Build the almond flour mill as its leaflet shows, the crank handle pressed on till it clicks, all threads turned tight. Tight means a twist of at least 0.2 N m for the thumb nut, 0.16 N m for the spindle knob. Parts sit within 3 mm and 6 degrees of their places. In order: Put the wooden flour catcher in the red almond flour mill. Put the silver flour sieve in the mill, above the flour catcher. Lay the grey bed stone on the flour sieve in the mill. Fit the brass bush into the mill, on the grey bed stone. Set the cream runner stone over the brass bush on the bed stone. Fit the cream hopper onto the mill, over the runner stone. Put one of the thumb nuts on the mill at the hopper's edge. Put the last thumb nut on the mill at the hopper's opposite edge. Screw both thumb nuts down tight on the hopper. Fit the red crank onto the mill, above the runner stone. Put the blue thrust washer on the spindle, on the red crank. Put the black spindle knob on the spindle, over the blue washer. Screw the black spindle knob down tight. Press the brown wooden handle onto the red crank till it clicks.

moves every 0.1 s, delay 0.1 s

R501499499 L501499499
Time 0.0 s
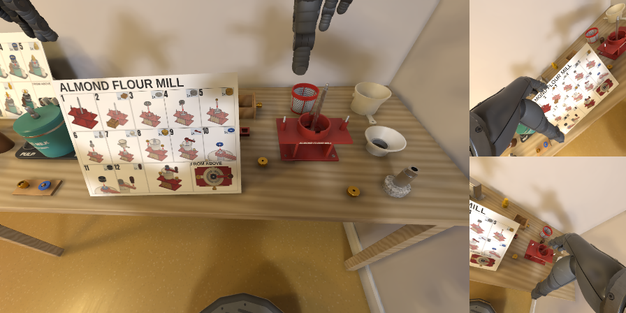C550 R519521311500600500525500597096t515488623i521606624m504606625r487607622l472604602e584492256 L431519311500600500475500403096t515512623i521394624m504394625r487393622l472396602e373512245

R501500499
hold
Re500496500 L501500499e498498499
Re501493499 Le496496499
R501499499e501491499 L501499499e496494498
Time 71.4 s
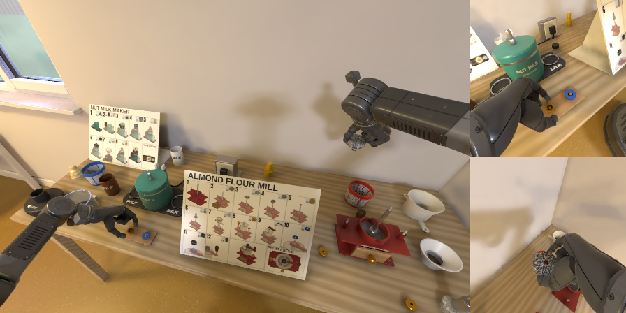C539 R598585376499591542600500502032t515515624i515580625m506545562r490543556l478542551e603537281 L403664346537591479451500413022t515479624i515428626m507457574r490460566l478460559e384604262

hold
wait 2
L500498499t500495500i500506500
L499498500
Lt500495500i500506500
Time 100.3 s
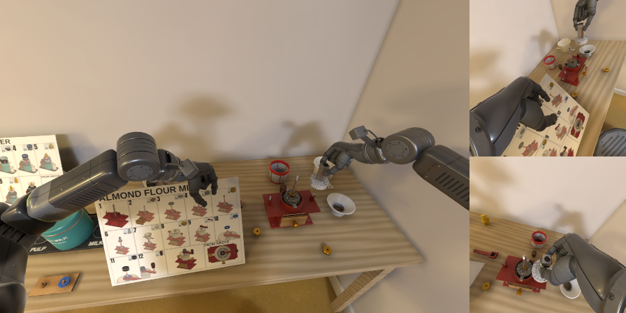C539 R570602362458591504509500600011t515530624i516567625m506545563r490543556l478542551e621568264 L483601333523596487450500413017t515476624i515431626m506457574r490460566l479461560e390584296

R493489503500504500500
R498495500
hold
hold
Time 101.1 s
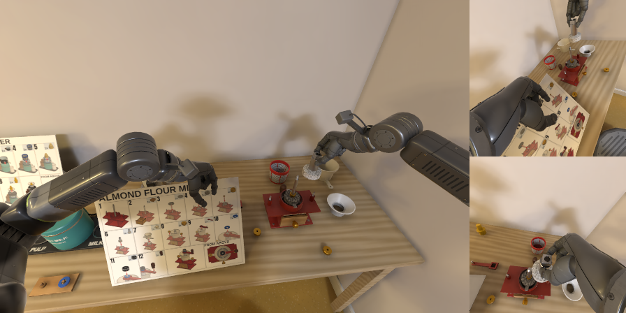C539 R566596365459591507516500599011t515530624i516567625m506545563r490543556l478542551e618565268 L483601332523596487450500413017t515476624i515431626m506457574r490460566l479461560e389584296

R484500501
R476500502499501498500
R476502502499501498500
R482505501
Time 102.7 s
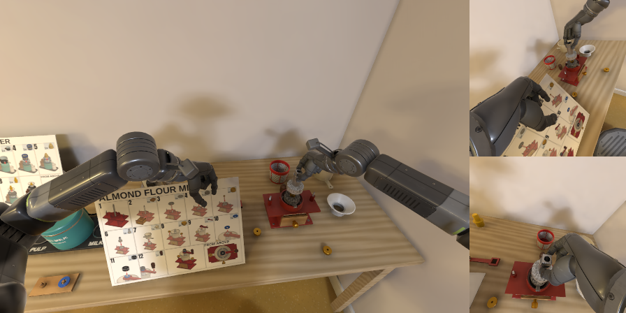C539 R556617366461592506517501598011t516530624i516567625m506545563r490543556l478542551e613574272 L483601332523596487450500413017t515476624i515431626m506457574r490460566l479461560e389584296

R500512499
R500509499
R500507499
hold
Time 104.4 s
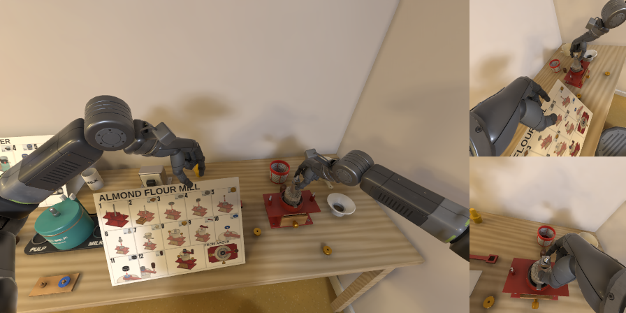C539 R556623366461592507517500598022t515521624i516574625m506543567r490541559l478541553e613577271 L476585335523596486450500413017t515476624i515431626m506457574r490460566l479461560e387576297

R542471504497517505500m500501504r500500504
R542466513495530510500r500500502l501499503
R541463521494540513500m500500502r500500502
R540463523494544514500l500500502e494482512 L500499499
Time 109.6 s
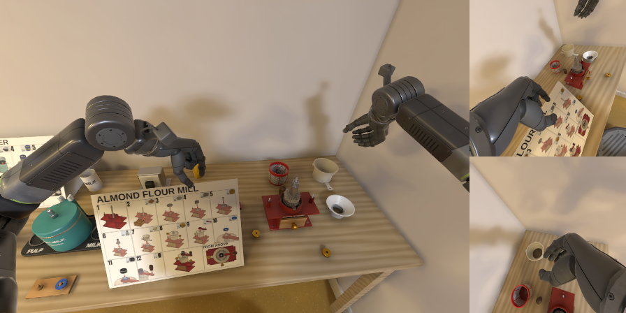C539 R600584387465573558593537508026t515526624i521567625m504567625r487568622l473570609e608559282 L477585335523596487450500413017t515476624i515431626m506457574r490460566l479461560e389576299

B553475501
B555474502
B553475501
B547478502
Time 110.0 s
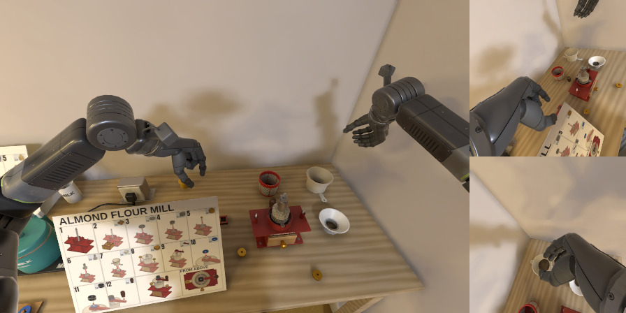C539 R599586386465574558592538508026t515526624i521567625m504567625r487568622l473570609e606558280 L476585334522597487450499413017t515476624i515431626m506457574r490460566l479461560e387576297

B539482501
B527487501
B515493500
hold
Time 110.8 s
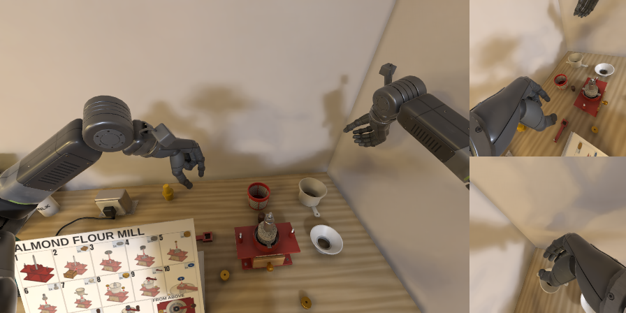C539 R599584386465573558592537508026t515526624i521567625m504567625r487568622l473570609e608558280 L476585334522597487450500413017t515476624i515431626m506457574r490460566l479461560e387576297

hold
hold
hold
hold
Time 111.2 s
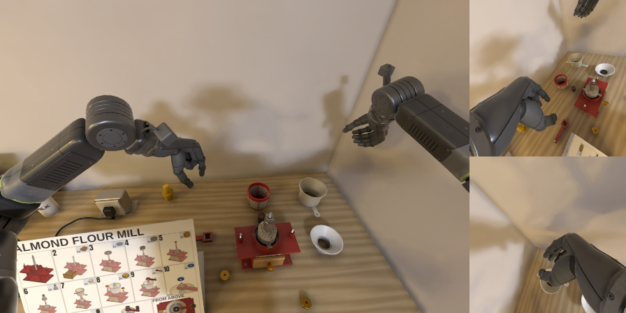C539 R599585387465574558592537508026t515526624i521567625m504567625r487568622l473570609e606558280 L476585334522597487450499413017t515476624i515431626m506457574r490460566l479461560e387576297

hold
R500508499
R500519500
R501538499
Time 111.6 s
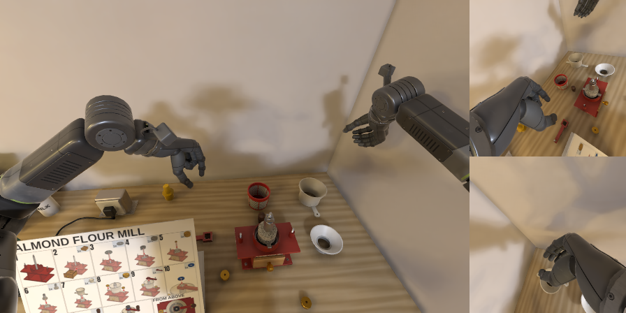C539 R599587387465574558592537508026t515526624i521567625m504567625r487568622l473570609e607560280 L476585334522597487450500413017t515476624i515431626m506457574r490460566l479461560e387576297

R501551498
R501563498e499529496
R500567498501500500500e497529496
R501570498e494530496
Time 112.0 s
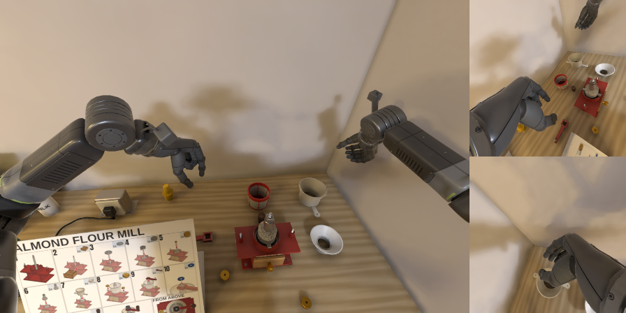C539 R599609387465574558592537508026t515526624i521567625m504567625r487568622l473570609e607571278 L476585334522597487450500413017t515476624i515431626m506457574r490460566l479461560e387576297

R501568498e490530498
R500559499
R500547499
R500532498
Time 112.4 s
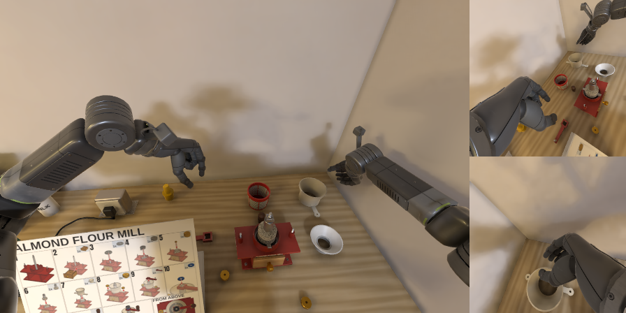C539 R600633386465573558592537509026t515526624i521567625m504567625r487568622l473570609e603580278 L476585334522597487450500413017t515476624i515431626m506457574r490460566l479461560e387576297

R501522498
R500511499
hold
hold
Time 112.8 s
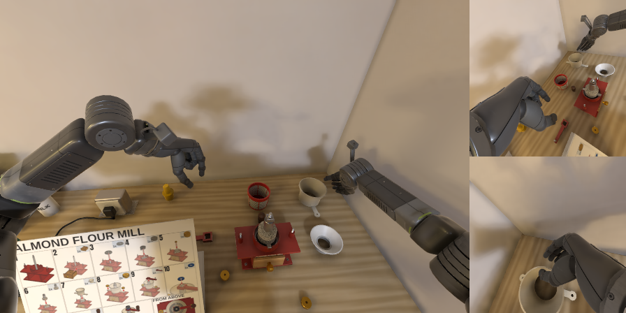C539 R600643386465573558592537509026t515526624i521567625m504567625r487568622l473570609e600585278 L476585334522597487450500413017t515476624i515431626m506457574r490460566l479461560e387576297

hold
hold
R501498499
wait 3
R499507498
R497516498
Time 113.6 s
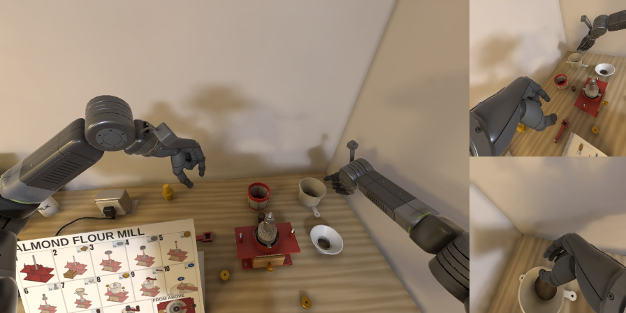C539 R600643386465573558592537508026t515526624i521567625m504567625r487568622l473570609e600585278 L476585334522597487450500413017t515476624i515431626m506457574r490460566l479461560e387576297

R494522498500500501500
R494521498
R494519498
R495514498
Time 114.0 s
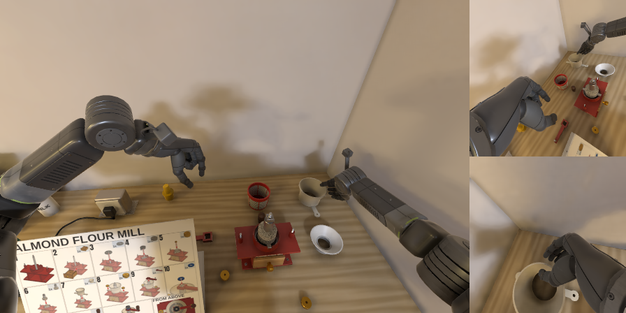C539 R598652386465573558592538508026t515526624i521567625m504567625r487568622l473570609e597588279 L476585334522597487450500413017t515476624i515431626m506457574r490460566l479461560e387576297

R497507498
R499502499
hold
hold
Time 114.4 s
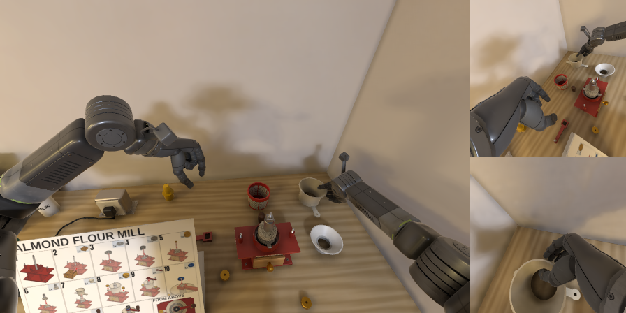C539 R596655386465573558592538508026t515526624i521567625m504567625r487568622l473570609e595590279 L476585334522597487450500413017t515476624i515431626m506457574r490460566l479461560e387576297

hold
Rt500505500i500495500m500495500r500494500l500495500
hold
Rt500505500i500495500m500495500r500494499l500495500
Rt500505500i500495500m500495500r500494499l500495500
Rt500505500i500495500m500495500r500494500l500495500
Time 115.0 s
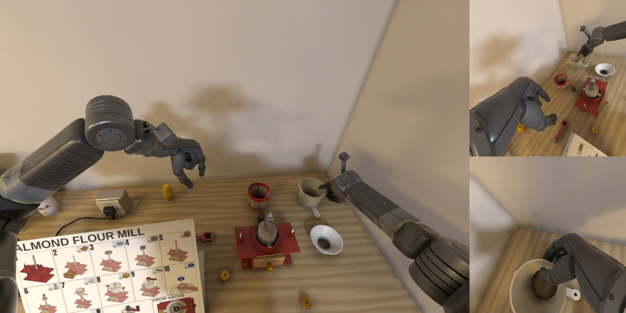C539 R596655386465573558592538508015t515531625i521561625m504562626r487561622l472564609e594590279 L476585334522597487450500413017t515476624i515431626m506457574r490460566l479461560e387576297

Rt500505500i500495500m500494500l500495500
Rt500505500i500495500m500494500r500495500l500495500
Rt500505500i500495500m500494500r500495500l500495500
Rt500505500i500494500m500500499r500496500l500495500
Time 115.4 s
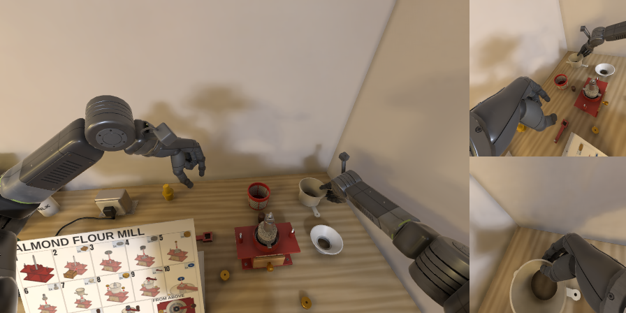C539 R596655386465573558592538508004t515537625i521556626m504556626r487555622l472558609e594590279 L476585334522597487450500413017t515476624i515431626m506457574r490460566l479461560e387576297

Rt500508497i500496498m500497498r500495500l500494500
Rt503525489i499488494m500492496
Rt505538478i499480489m501487494
R500494499t506541474i499477488m501486493r502493497
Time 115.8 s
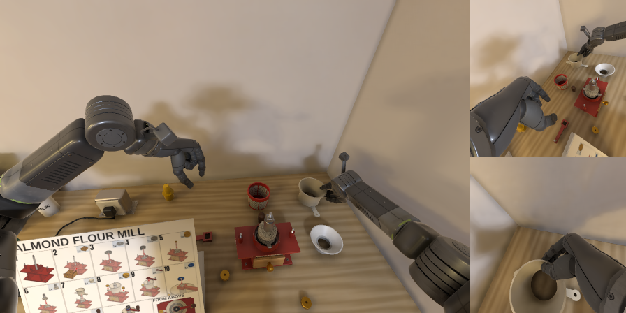C539 R596655386465573558592538508000t515540624i520553625m504554625r487550622l472551609e594590279 L476585334522597487450500413017t515476624i515431626m506457574r490460566l479461560e387576297

R501487498l500499500e508493499
R500476498i499476487e513489497
R497468497501497500500r500496498e517487495
R490459493501491501500e524485490
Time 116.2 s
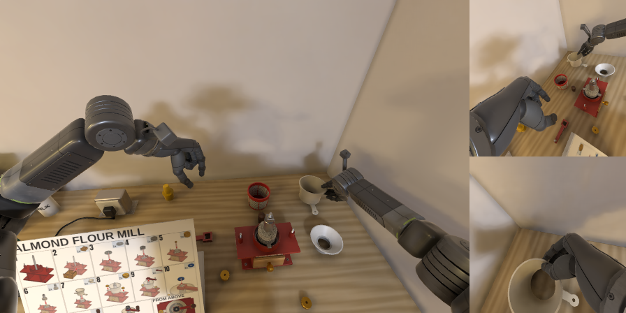C539 R596651385465573558592538508000t515541624i520553625m502553625r488547621l472550609e597588278 L476585334522597487450499413017t515476624i515431626m506457574r490460566l479461560e387576297

R482450487500484501500
R475443483500478501500
R472439482500475500500
R471437481500473500500e522475489
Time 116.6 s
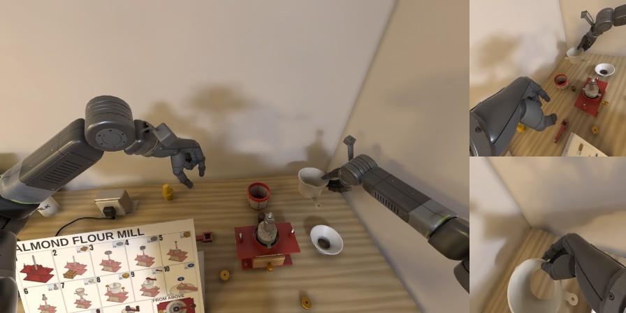C539 R589633381454573551589538526000t516541624i521553625m501553625r487546621l472550609e608581273 L476585334522597487450499413017t515476624i515431626m506457574r490460566l479461560e387576297

R470437481500473501500e517473493
R470437482500473501500e512474496
R470437482500473501500e507476500
R467439481500473501500e503477503
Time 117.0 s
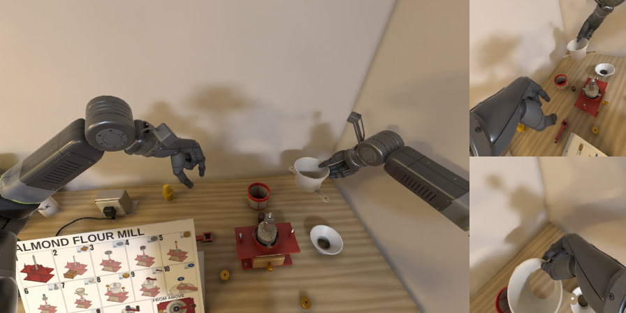C539 R577609374440573532574537555000t516541624i521553625m501553625r487546621l472550609e615572270 L476585334522597487450500413017t515476624i515431626m506457574r490460566l479461560e387576297

R464441479500472501500e499478506
R458454475500470501500e496483508
R450473470500468501500
R445496467499469501500
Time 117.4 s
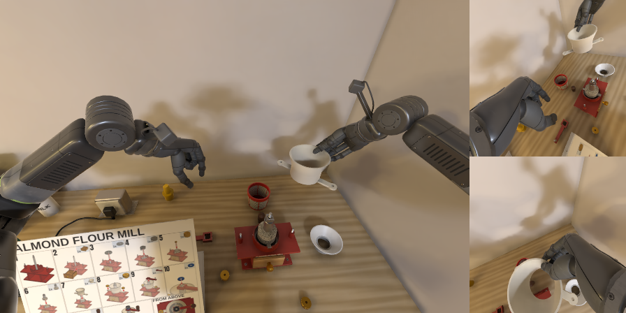C539 R562587365432573507548537579000t516541624i521553625m501553625r487546621l472550609e615563271 L476585334522597487450500413017t515476624i515431626m506457574r490460566l479461560e387576297

R443511467500471501500t504540475i498475487m504486493r501498499
R445522467500474500500
R449524469500476500500
R458520474499480500500
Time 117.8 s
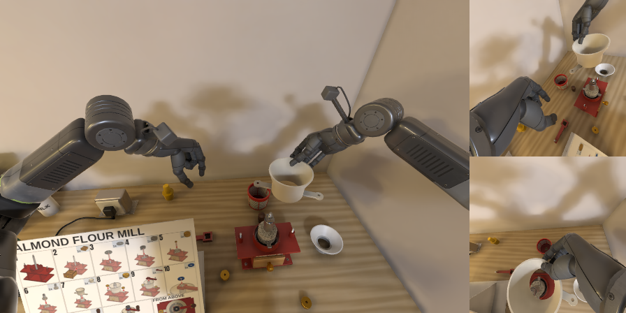C539 R540590351435573479513537592000t516541624i520553625m501552625r488546621l472550609e612567275 L476585334522597487450500413017t515476624i515431626m506457574r490460566l479461560e387576297

R470513481499486501500
R484506489499492501500
R494502495
R500499498500499500500
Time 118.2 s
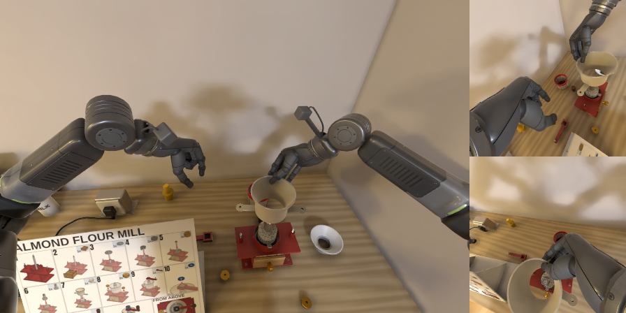C539 R527596343441573465492538592000t516541624i520553625m501552625r488546621l472550609e607571278 L476585334522597487450500413017t515476624i515431626m506457574r490460566l479461560e388576297

hold
hold
Rt503540475i499475486m504485492r500499499
hold
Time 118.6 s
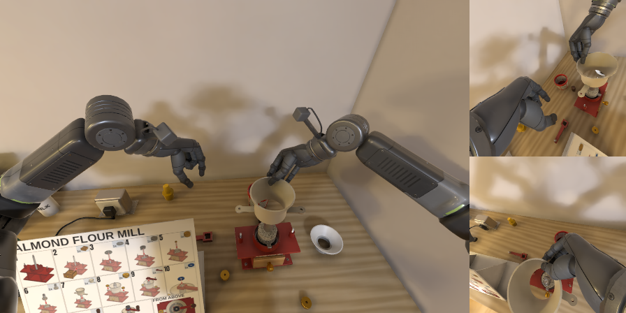C539 R526597342441573465491538592000t516541624i520553625m501552625r488546621l472550609e607571278 L476585334522597487450500413017t515476624i515431626m506457574r490460566l479461560e387576297

hold
Rm501487493
R501499499
hold
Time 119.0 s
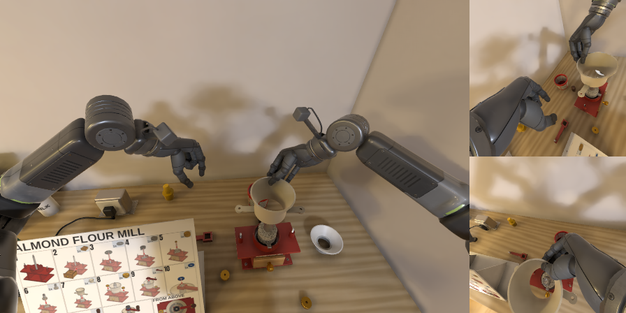C539 R526597342441573465492538592000t515541624i520553625m502553625r488547621l472550609e607571278 L476585334522597487450500413017t515476624i515431626m506457574r490460566l479461560e388576297

Rm504485491r500499500
hold
hold
R501502499498495501500m502487493
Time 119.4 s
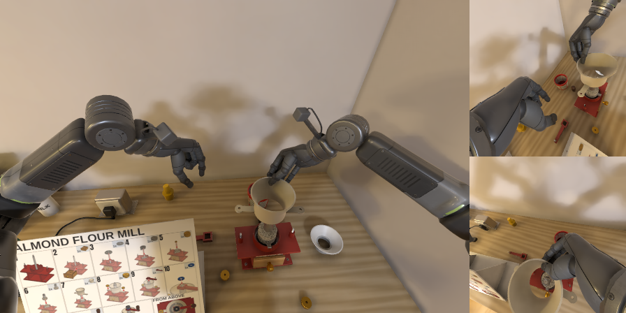C539 R526597343441573465492538592000t515541624i520553625m504553625r487547621l472550609e607572278 L476585334522597487450500413017t515476624i515431626m506457574r490460566l479461560e388576297

R500506500498491502500
R499516501498490501500m499489495r501498499
R499524501498492501500i498477487m496492496r501496498
R500531500e496512499
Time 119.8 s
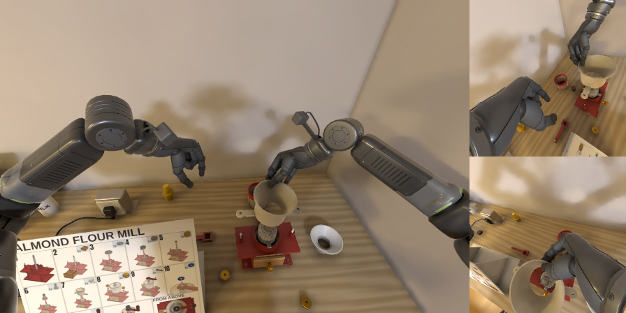C539 R526601343445571457481539590000t515541624i521552625m508554626r487549622l472550609e605574279 L476585334522597487450500413017t515476624i515431626m506457574r490460566l479461560e388576297

R501533499t505540475m498488494
R502533498
R501532498
R501525499m500486493
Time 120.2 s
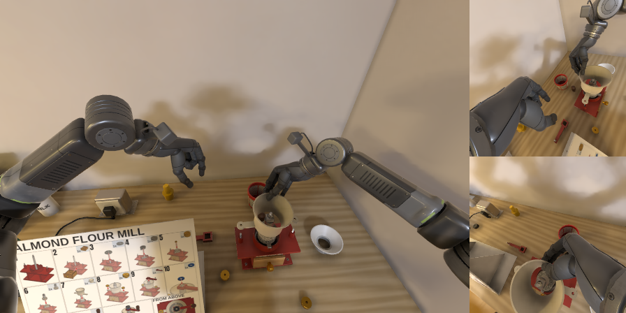C539 R526615343445571455479540589000t514541624i521552625m505554626r487549622l472550609e603579278 L476585334522597487450500413017t515476624i515431626m506457574r490460566l479461560e388576297

R501517499
R501508499
R500502499m503485491
hold
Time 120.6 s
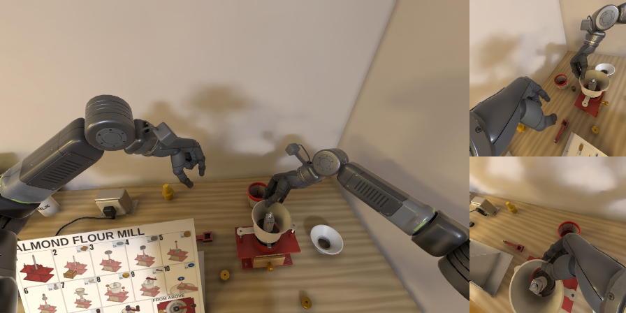C539 R526622343445571455479540589000t515540624i521552625m501553625r487548621l472550609e603583277 L476585334522597487450500413017t515476624i515431626m506457574r490460566l479461560e388576297

hold
Rm499489495
hold
hold
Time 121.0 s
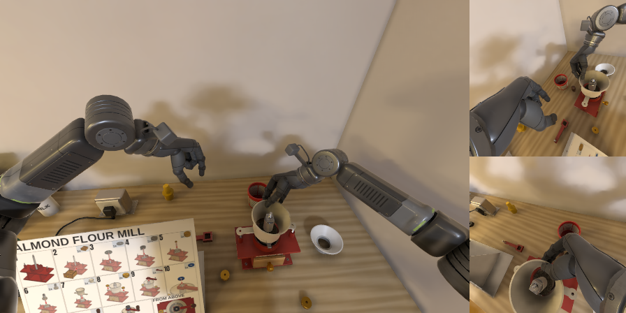C539 R526622343445571455479540589000t515540624i521552625m507553625r487548621l472550609e602583277 L476585334522597487450500413017t515476624i515431626m506457574r490460566l479461560e388576297

R501499499497502497500
R501501500495503494500
R501503501495503495500
R501505501497502497500
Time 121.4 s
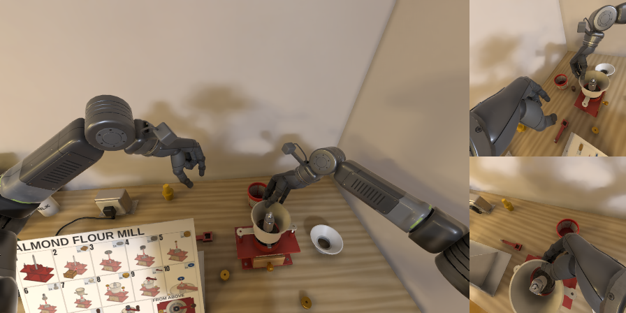C539 R526623343447571454483545588000t515540624i521552625m506554626r487548621l472550609e602582278 L476585334522597487450500413017t515476624i515431626m506457574r490460566l479461560e387576297

R501507499498501499500t505541475m499488494
R501506498
R501503498
R501500499
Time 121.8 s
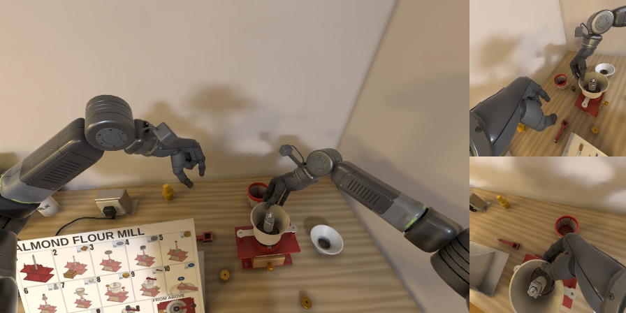C539 R526626343448571453485547587000t515540624i521552625m507554626r487548621l472550609e600583279 L476585334522597487450500413017t515476624i515431626m506457574r490460566l479461560e388576297

hold
hold
R500501499
R500504499
R501506499
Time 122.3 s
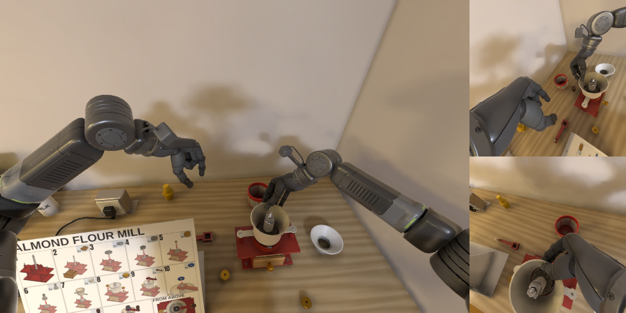C539 R526627343448571453485547587000t515540624i521552625m507553626r487548621l472550609e600583279 L476585334522597487450500413017t515476624i515431626m506457574r490460566l479461560e388576297

R501506499t506541475r501496498
hold
hold
hold
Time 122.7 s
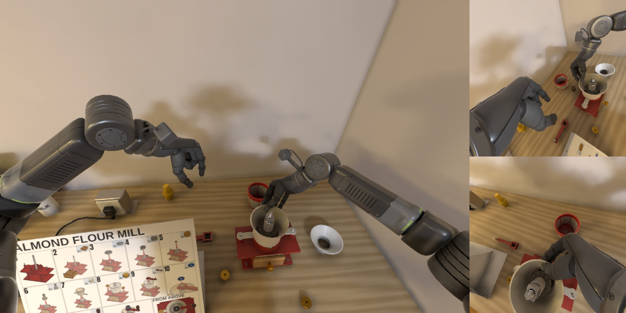C539 R526629343448571453485547587000t516540624i521552625m507553626r487548621l472550609e600584279 L476585334522597487450500413017t515476624i515431626m506457574r490460566l479461560e388576297

R501499499t504532483i498482491m498490495 L499499499t500502500i500498499
Rt501512496i499494498m499497499r500499500 L498499499t500506500i500494499
Rt500499500i500501500m501500500r500501500l500501500 Li500494500
Rt500499500i500501500m501501500r500502500l500502500 L500498499
Rt500499500i500502500m501502500r500502500l500503500
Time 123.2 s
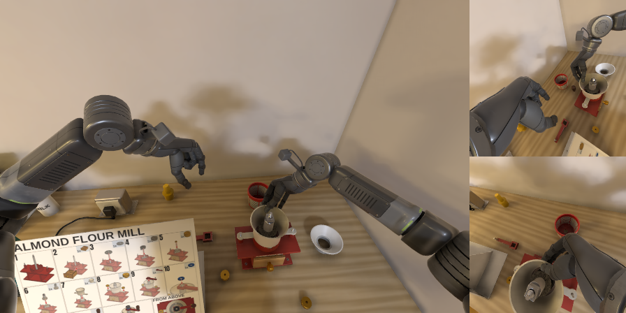C539 R526629343448571453485547587000t515539625i521553625m506554626r487549622l472550609e600585279 L476585335522597487450500413024t515480624i515426625m506457574r490460566l479461560e387576297

R500497499t500499500i500502500m501503500r500503500l500503500
R500492501t500496500i500506500m501506500r500507500l499506500
R500485504t500489500i500511500m499511500r500513500l500516500
R499478507i500510500m498509500r501511500
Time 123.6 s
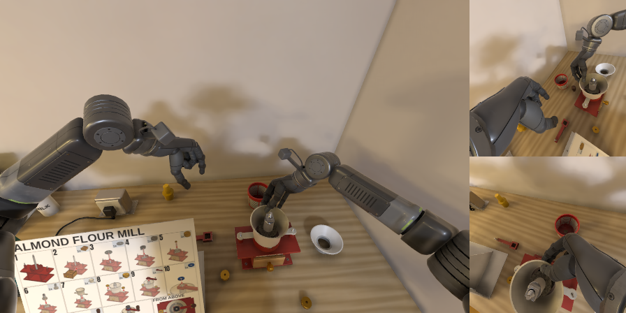C539 R526628344448571453485547587006t515536625i521557625m507558626r487553621l472554609e599584279 L476585335522597487450500413026t515482624i515425626m506457574r490460566l479461560e387576297

R499472509i500507500r500510500l501509500
R503465510m498502499r500506500l501504500e498479509
R510460508
R525457500
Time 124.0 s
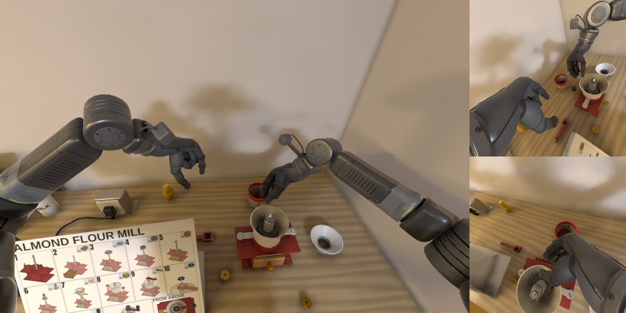C539 R526618347448571453485547587026t515526625i521567625m505567625r487566621l472569609e598579282 L476585335522597487450500413026t515482624i515425626m506457574r490460566l479461560e387576297

R540456492
R549456487
R549456486
R545458487
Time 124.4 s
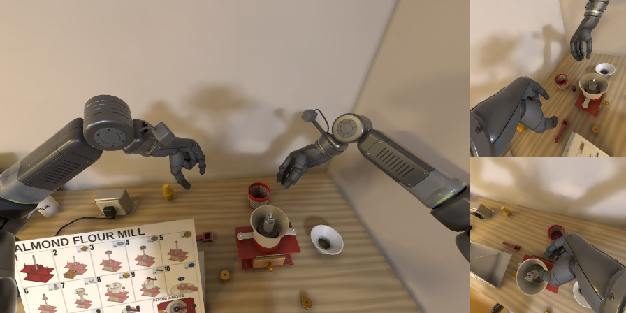C539 R539601346448571453486547587026t515526625i521567625m504567625r487568621l473570609e606570279 L476585335522597487450500413026t515482624i515425626m506457574r490460566l479461560e387576297

R540462488
R530472491e513484490
R519482494
R509491497
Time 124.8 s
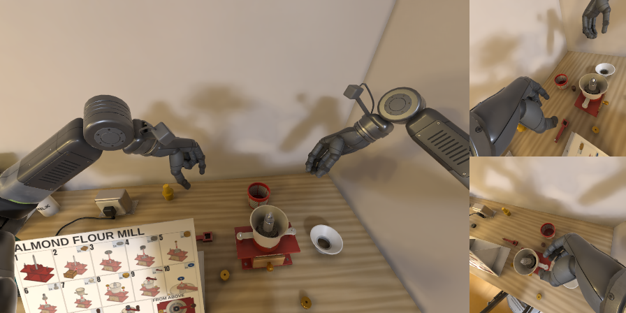C539 R556585341448571453485547587026t515526625i521567625m504567625r487568621l473570609e614563273 L475585335522597487450500413026t515482624i515425626m506457574r490460566l479461560e387576297

hold
hold
hold
hold
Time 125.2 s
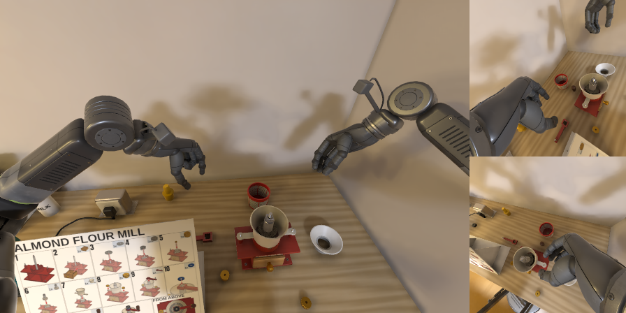C539 R557584341448571453485547587026t515526625i521567625m504567625r487568621l473570609e615563273 L476585335522597487450500413026t515482624i515425626m506457574r490460566l479461560e387576297

R500499498
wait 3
Rt500499500i500502501
Rt500491501i499511502m500493496r500495498l500499500
Rt500478502i497525502m501479478r501482486l503487495
Rt500468499i495531498m502478462r502472464l506473480
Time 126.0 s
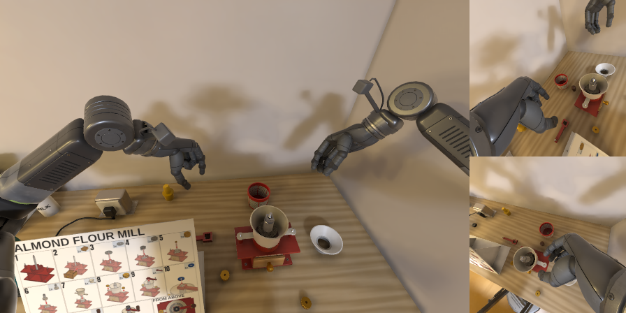C539 R557584341448571453485547587033t515521625i521575627m504562622r487564620l473569609e615563272 L475585335522597487450500413026t515482624i515425626m506457574r490460566l479461560e387576297

Rt500472497i495525496m502488460r502480455l506473463
Rm501499476r501493464l502485461
Rm500500489r501500485l501497474
Rm500499496l500500491
